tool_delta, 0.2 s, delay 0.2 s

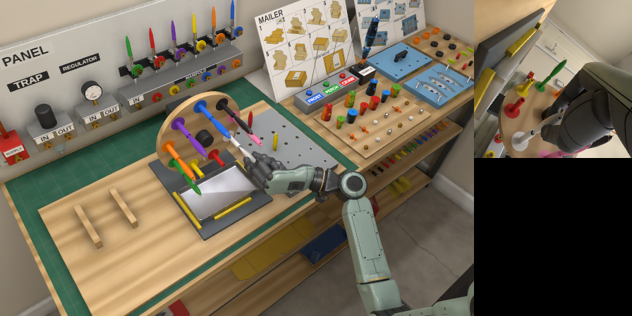R 62 795 710, -67 -4 74, -74 -8 -67, 1, tips 20 41 148, 22 69 150, 8 54 76, -14 52 67. Base. Camera 1732, 2 74 67, 100 -3 0

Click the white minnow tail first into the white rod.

R500498504500500500499t504521493i503481492m500500500r500499501 B500500500
